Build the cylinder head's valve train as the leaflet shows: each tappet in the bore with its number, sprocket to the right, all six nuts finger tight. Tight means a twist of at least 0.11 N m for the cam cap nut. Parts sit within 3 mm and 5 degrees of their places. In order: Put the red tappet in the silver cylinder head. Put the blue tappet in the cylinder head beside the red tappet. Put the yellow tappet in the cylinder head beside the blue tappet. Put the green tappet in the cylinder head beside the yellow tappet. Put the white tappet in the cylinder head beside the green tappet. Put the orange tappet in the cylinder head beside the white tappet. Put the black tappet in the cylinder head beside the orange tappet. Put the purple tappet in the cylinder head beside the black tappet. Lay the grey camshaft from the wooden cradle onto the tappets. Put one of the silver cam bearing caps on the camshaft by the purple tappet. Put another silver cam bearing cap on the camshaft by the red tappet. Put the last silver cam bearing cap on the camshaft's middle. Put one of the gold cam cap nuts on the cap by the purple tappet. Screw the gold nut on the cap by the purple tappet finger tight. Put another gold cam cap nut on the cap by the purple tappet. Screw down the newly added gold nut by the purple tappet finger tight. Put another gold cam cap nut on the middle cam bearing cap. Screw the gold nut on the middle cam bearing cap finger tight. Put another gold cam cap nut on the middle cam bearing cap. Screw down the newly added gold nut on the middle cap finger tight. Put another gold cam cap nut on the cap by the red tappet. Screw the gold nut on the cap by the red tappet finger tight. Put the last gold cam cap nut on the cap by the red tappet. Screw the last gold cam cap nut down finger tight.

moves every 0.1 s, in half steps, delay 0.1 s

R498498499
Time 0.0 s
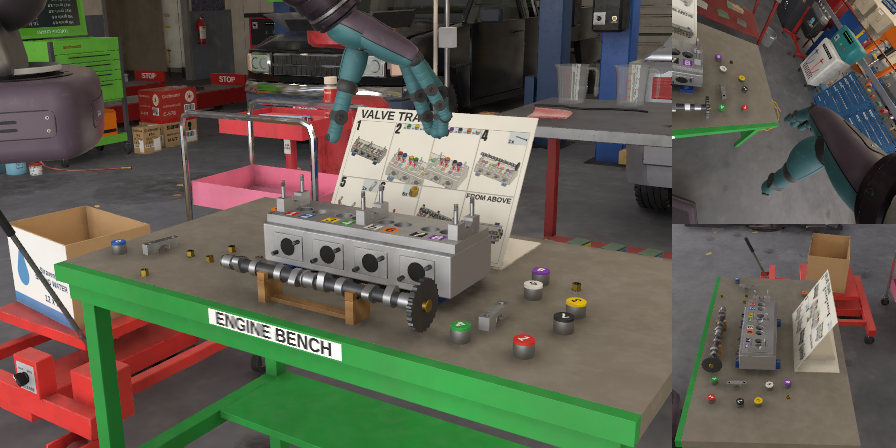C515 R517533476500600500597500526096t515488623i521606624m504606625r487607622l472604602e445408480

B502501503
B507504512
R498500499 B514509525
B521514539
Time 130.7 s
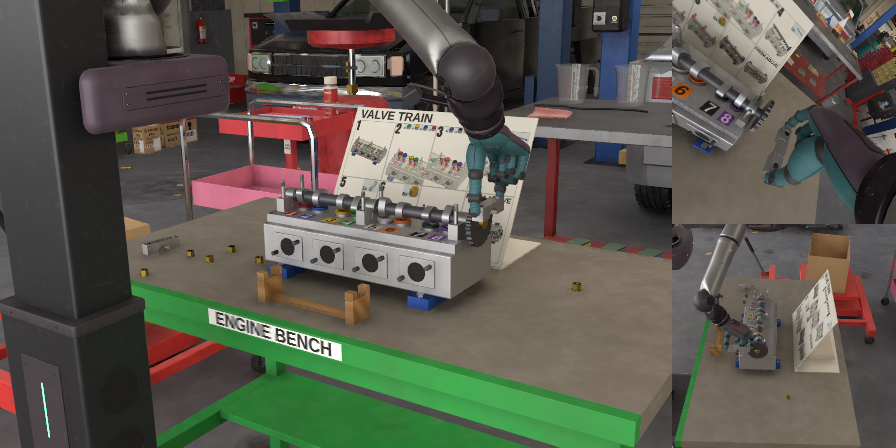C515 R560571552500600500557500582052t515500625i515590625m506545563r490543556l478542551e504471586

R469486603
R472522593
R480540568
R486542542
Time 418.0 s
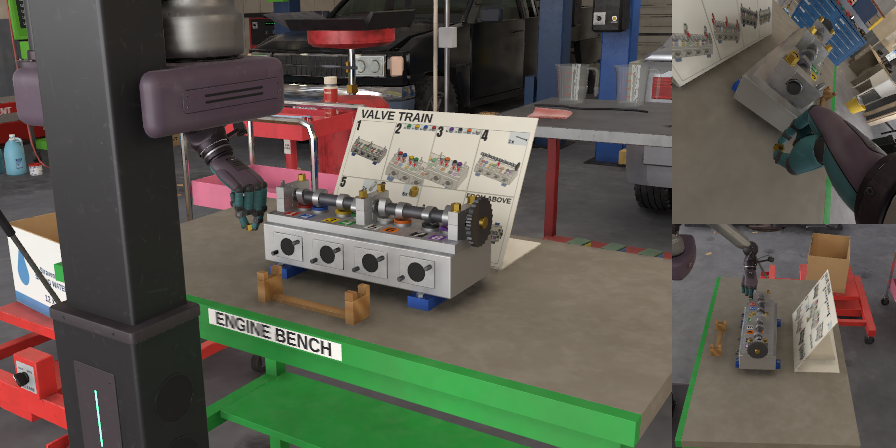C515 R458600630500600500584500445002t515534624i516558625m507544570r491540562l479539556e389494589

Rt501510497m500500497l500500498
Rm500500497r500500497l500501498
hold
Rm500500497r499501498l500501498
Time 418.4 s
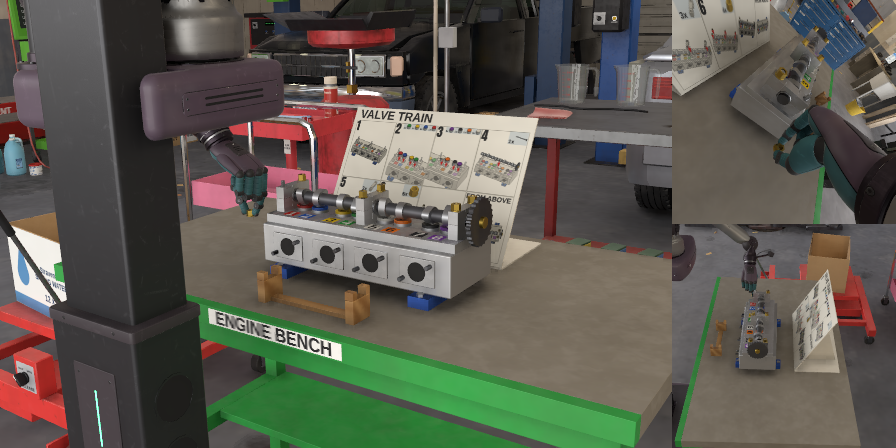C515 R458595630500600500584500446002t515534624i516558625m507544566r491540559l479540553e388491587

R501496498500492500500
R502490496500478500500
R502484496500464500500m500501499r500501499l500501499
R504478496500450500500
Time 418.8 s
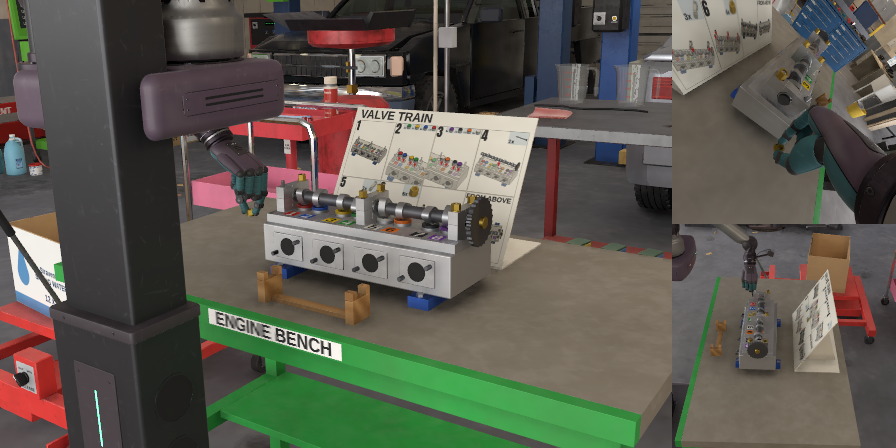C515 R458594630500600500586500449002t515534624i516558625m507544564r490541557l478541552e387490587

R504474496500430500500
R506468496500404500500r500502499
R506466496503382499500
R508464493501370498500
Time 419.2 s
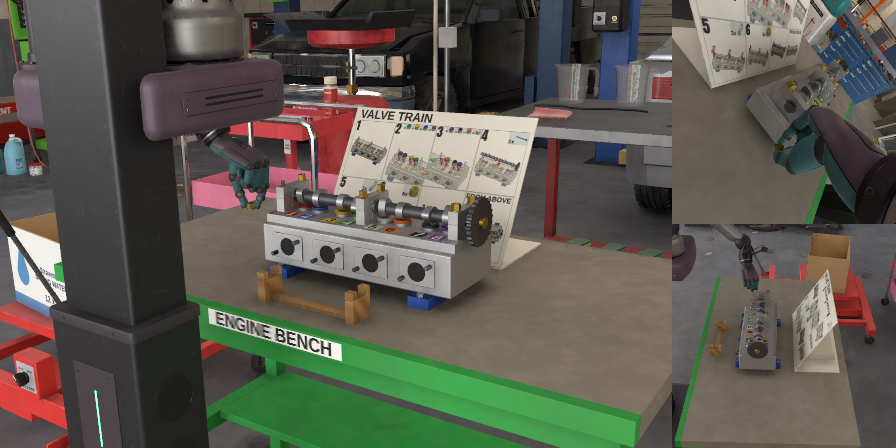C515 R459590630499600500599501483003t515534624i516558625m507545563r490542556l478542551e383484582

R511466492501364498500
R512466495501362498500
R508466497503362499500e674374604
R504466500504362502500e674412590
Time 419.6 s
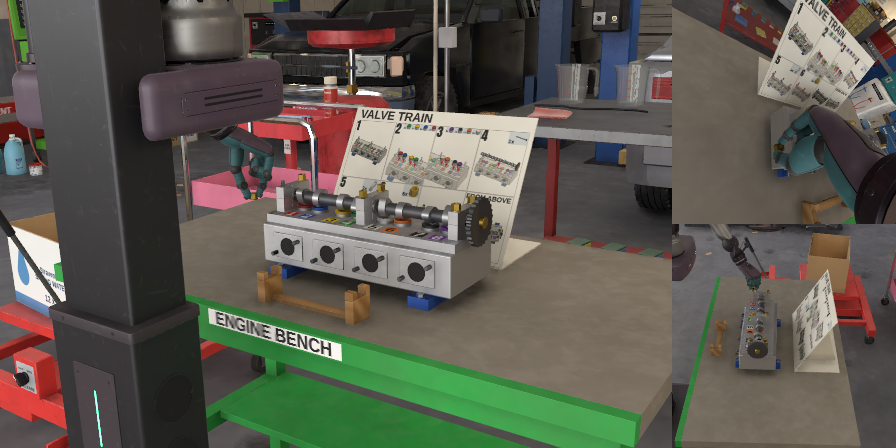C515 R461585628501600499583500555003t515534624i516558625m507545563r490543556l478542551e395461588

R500468496503362504500e660446574
R501472494500362504500e649468560
R503474490500362504500e634480549
R507474490500362504500e617490538
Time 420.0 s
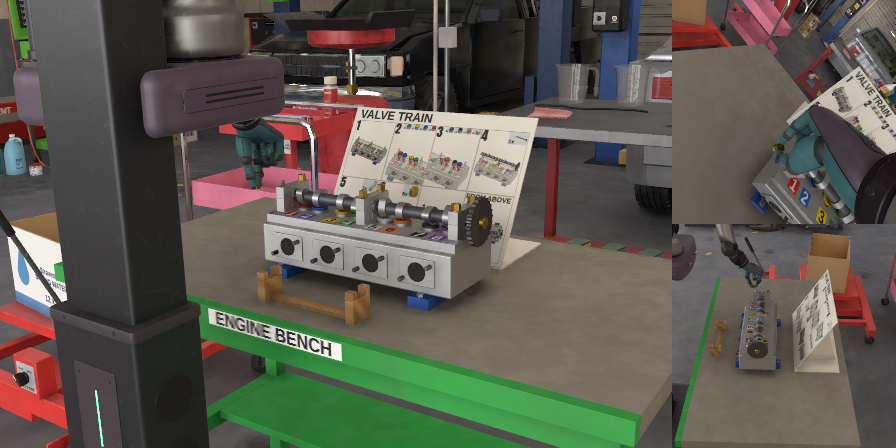C515 R462580629502600500520500598003t515534624i516558625m507545563r490543556l478542551e421450601

R512474488498362504500e595500529
R514474489498362504500e572510522
R517476488497362501500e548518519
R520476487497362501500e530526520
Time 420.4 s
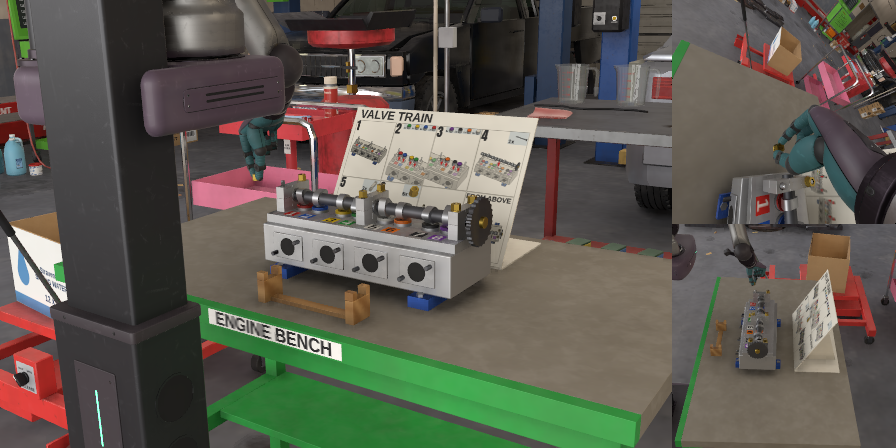C515 R462576628501600501444500583003t515534624i516558625m507545563r490543556l478542551e437448606

R522476486497362501500e515532519
R524478487497362501500
R527480486497362501500
R529482487498362499500
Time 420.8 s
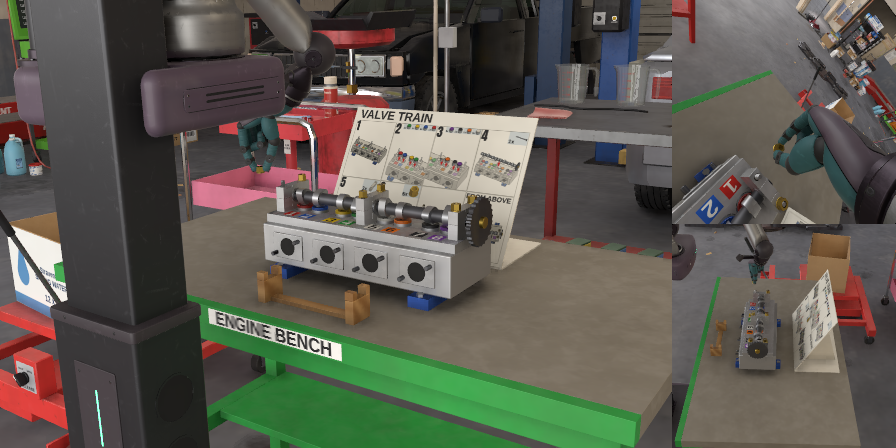C515 R465572627500600501402500519003t515534624i516558625m507545563r490543556l478542551e440452609

R531486486498362499500
R533490487499362497500
R533496487499362497500
R535502488499362497500e438528494
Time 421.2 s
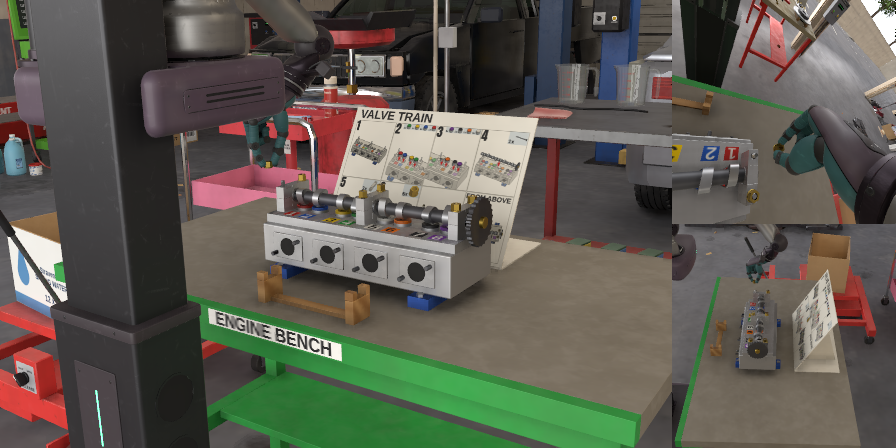C515 R469570625499600500417500444003t515534624i516558625m507545563r490543556l478542551e437457610

R532510489498370499500e431530490
R527518491498382499500e433526487
R520520492498402499500
R513520495501426498500
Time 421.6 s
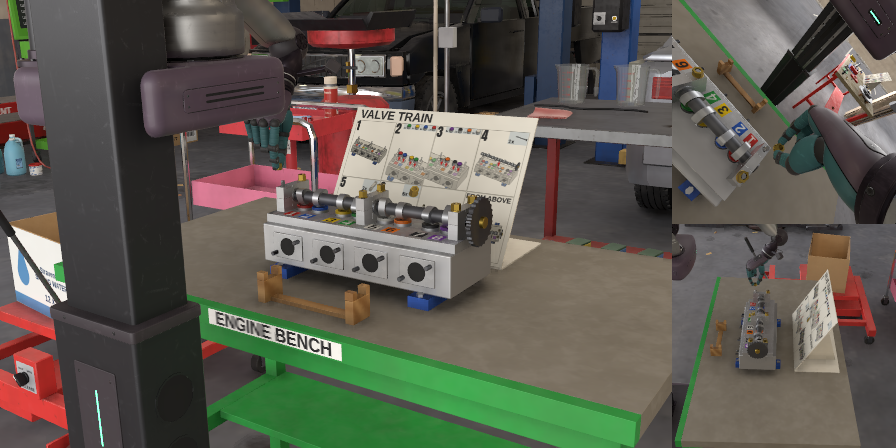C515 R474571623499600500476500403003t515534624i516558625m507545563r490543556l478542551e427461609

R508514497501450498500
R504508500
hold
hold
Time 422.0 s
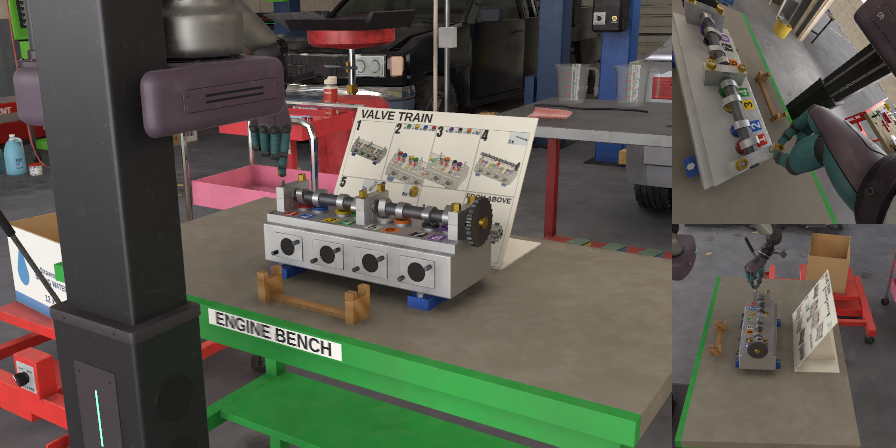C515 R475574622500600500511500401003t515534624i516558625m507545563r490543556l478542551e421462607

hold
hold
R500504496
R501508494
hold
